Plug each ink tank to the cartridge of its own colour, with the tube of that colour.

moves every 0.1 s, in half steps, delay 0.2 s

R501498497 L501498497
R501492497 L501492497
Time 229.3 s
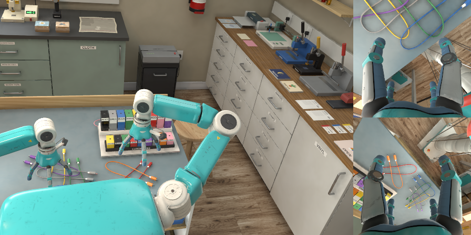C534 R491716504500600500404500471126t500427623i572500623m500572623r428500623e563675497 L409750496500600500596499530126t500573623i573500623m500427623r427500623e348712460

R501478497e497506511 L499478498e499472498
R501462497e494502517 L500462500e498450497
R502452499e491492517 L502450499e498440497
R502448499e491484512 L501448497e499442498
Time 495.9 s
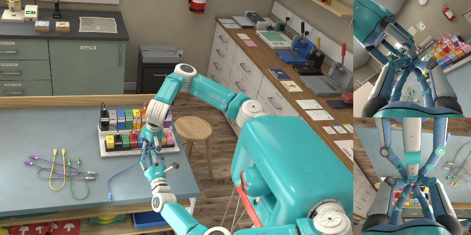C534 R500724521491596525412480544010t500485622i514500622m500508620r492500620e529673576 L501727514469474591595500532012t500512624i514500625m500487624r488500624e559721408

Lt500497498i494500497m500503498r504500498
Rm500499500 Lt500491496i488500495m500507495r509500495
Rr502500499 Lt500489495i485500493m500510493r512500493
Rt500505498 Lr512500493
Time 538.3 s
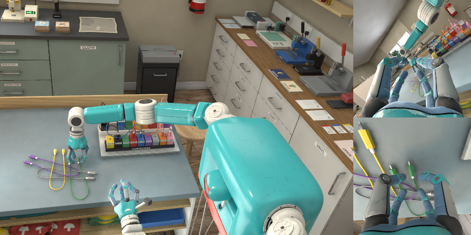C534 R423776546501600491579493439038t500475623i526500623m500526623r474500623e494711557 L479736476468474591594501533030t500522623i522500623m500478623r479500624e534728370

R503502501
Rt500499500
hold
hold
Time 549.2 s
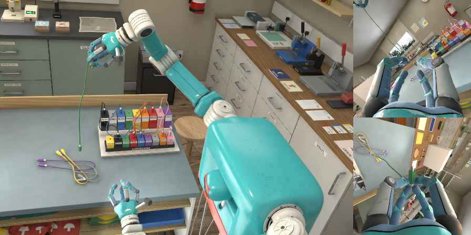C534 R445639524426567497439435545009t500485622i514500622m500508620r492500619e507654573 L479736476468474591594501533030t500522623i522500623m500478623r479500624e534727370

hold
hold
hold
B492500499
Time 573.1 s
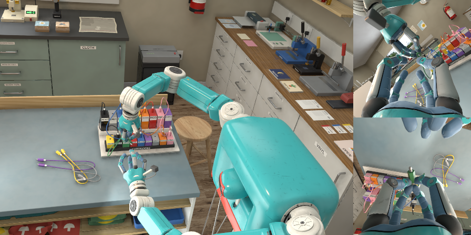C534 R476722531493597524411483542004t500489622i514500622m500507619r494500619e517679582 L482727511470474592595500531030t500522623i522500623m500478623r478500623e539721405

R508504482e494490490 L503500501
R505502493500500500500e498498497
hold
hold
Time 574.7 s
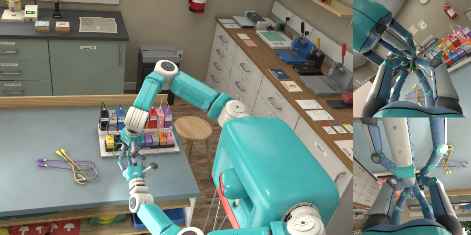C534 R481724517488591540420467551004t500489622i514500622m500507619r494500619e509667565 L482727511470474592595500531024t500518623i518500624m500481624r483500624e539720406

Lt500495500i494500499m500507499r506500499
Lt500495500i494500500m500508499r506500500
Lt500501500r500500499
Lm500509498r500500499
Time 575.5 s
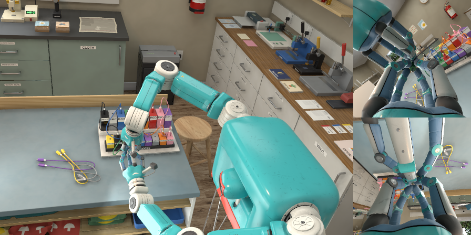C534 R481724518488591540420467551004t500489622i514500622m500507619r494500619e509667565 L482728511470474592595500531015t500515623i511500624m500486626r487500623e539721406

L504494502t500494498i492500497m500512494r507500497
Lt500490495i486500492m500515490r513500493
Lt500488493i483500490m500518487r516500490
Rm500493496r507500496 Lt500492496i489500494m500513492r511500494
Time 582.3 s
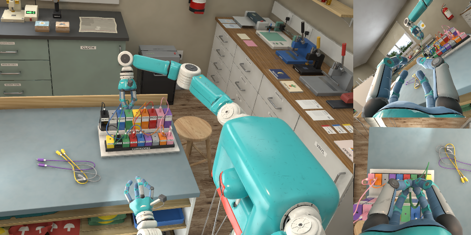C534 R472724591511591459416531544003t500492621i505500621m500509622r487500623e537682599 L492736480471474592595500531030t500522623i522500623m500478623r478500623e545726374

R491542602539502512500t499529474i464500461m498461456r544500451
R492546587533500509500t500530472i463500456r543500453
R493542568526500506500t500531470i462500453m500460452r544500450
R494530547518500504500t500528476i465500462m500463461r542500459
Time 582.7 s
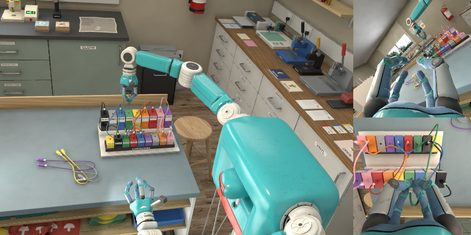C534 R470731614503599488414508551003t500492621i505500621m500509622r487500623e538683600 L492736480471474592595500530030t500522623i522500623m500478623r478500623e545726374

R500516528511500503500t500523482i469500471m500467470r537500468
R501504511
R501498502
hold
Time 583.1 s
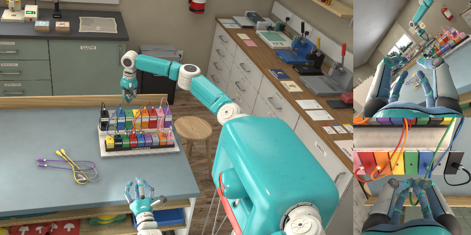C534 R469738624500600500414500552004t500492621i505500621m500509622r487500623e537685600 L492736480471474592595500530030t500522623i522500623m500478623r478500623e545726374

hold
hold
hold
hold
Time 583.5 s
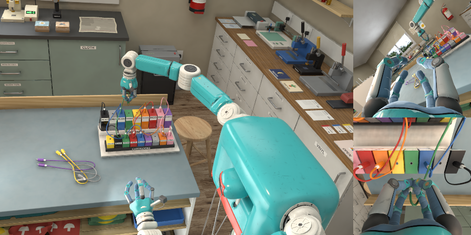C534 R468738624500600500414500552004t500492621i505500621m500509622r487500623e537685600 L492736480471474592595500530030t500522623i522500623m500478623r478500623e545726374

hold
hold
hold
hold
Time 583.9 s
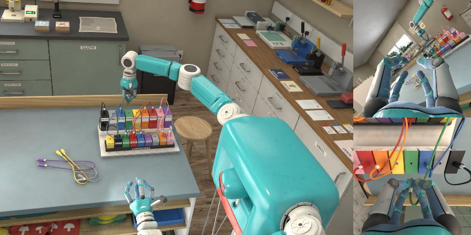C534 R468738624500600500414500552004t500492621i505500621m500509622r487500623e537685600 L492736480471474592595500530030t500522623i522500623m500478623r478500623e545726374

hold
hold
hold
hold
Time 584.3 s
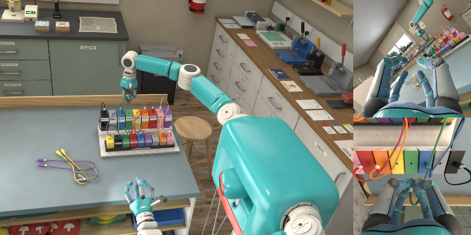C534 R468738624500600500414500552004t500492621i505500621m500509622r487500623e537685600 L492736480471474592595500530030t500522623i522500623m500478623r478500623e545726374

hold
R505504488503500498500
R507512475508500498500
R510518469511500496500 L502498499
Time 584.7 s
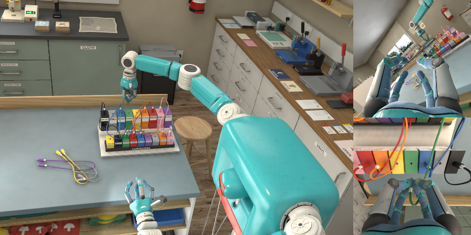C534 R469738623501600501414500552004t500492621i505500621m500509622r487500623e538685600 L492736480471474592595500530030t500522623i522500623m500478623r478500623e545726374

R511522466511500496500
R508524473508500498500
R505522484503500498500
R502514496
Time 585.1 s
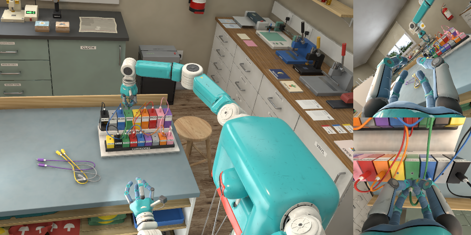C534 R470743616503600509414498552004t500492621i505500621m500509622r487500623e541684602 L492736480471474592595500530030t500522623i522500623m500478623r478500623e545726374

R502508503
R501506506
R498506505
R499510503
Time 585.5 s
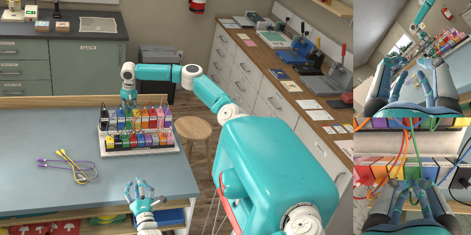C534 R470746616504600509414499552004t500492621i505500621m500509622r487500623e540686602 L492736480471474592595500530030t500522623i522500623m500478623r478500623e545726374

R501516502501500497500t500526478i466500465m500464464r541500462
Rt500529474i464500459m500461458r543500455
R501512502t500531470i462500453m500460452r545500449
Rt500531471i462500454
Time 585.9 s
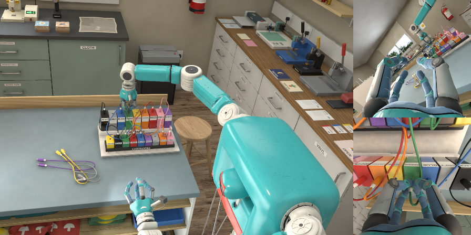C534 R470747616504599509414499552003t500492621i505500621m500509622r487500623e539687601 L492736480471474592595500530030t500522623i522500623m500478623r478500623e545726374

hold
R504512502m500460453
R504520502
R504528502498500497500
R503534505
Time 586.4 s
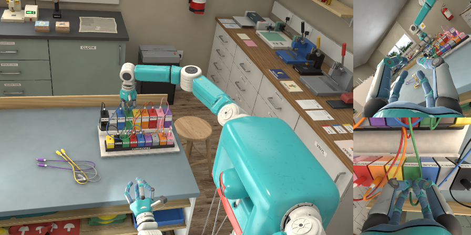C534 R470747617504600509414499552003t500493621i505500620m500509621r487500623e539687601 L492736480471474592595500530030t500522623i522500623m500478623r478500623e545726374

R503538505500500496500
R503530505
hold
hold
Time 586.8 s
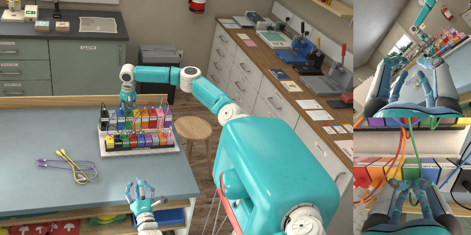C534 R470749616505599509415499552002t500493621i505500620m500509621r486500623e538688601 L493736480471474592595501530030t500522623i522500623m500478623r478500623e545726374

R503522505
R504514502
R503504501500500500500
R503496501
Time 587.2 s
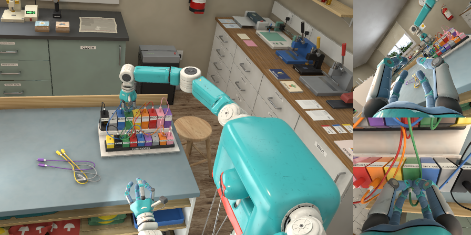C534 R470749616505599509414500552003t500493621i505500620m500509621r486500623e539688601 L492736480471474592595500530030t500522623i522500623m500478623r478500623e545726374

R503496501
R502496499498500501500
Rt500527477i466500464m500463462r542500459
Rt500523483i470500473m500467471r538500468
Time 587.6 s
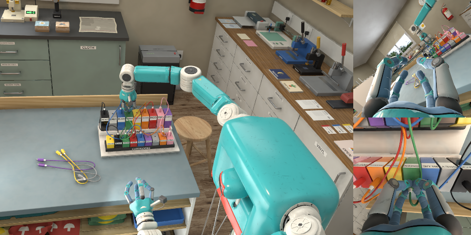C534 R470748616504599509415499552003t500493621i505500620m500509621r486500623e539687601 L492736480471474592595500530030t500522623i522500623m500478623r478500623e545726374

R502496499
Ri470500472
R502496499
R502494499
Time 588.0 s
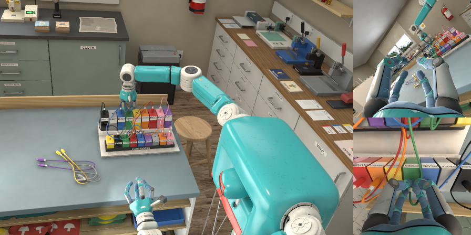C534 R470748616504600509415499552003t500492621i505500620m500509622r486500623e539687601 L492736480471474592595500530030t500522623i522500623m500478623r478500623e545726374

hold
Rt500526478i467500466m500464464r541500461
Rt500529474i464500460m500462458r543500455
Rt500531471i462500454m500460453r545500449
hold
Rt500528474i465500460m500462458r543500455
R503496501t500516488i478500482m500475480r531500477
Rt500496500i504500500m500500498r505500496
Rt500489502i514500503m500510502r495500500
Rt500488502i516500503m500512502r494500500
R502498499t500490502i514500503m500512502r494500500
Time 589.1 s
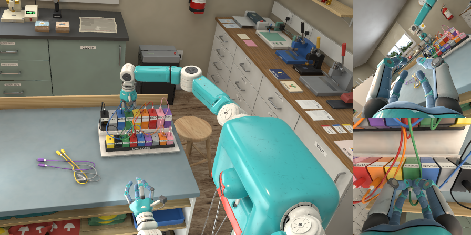C534 R470748616504600509414499552007t500490621i507500621m500510622r485500623e540687601 L492736480471474592595500530030t500522623i522500623m500478623r478500623e545726374

Rt500497501i506500501m500509501r497500500
Ri501500500
R503488501t500495500i505500500m500511500r494500500
R503470501
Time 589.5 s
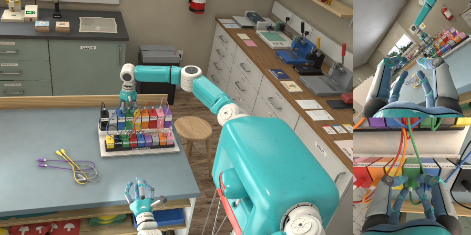C534 R470748616504600509415499552029t500480624i521500624m500522623r480500623e540687601 L492736480471474592595500530030t500522623i522500623m500478623r478500623e545726374

R502446499501500502500m500509500
R502424499502500503500m500501500
R503414501506500506500m500496500
R503418501507500508500m500495500
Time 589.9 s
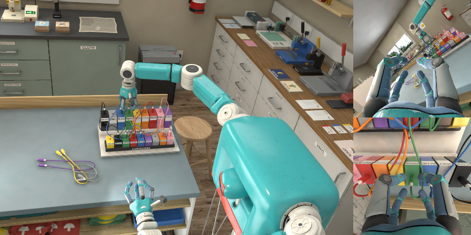C534 R470740616503600509414498552044t500474624i525500624m500532623r475500623e541683602 L492736480471474592595500530030t500522623i522500623m500478623r478500623e545726374

R502434499505500509500m500496500
R502452499504498507500
R503470501503500505500
R502486499501500502500
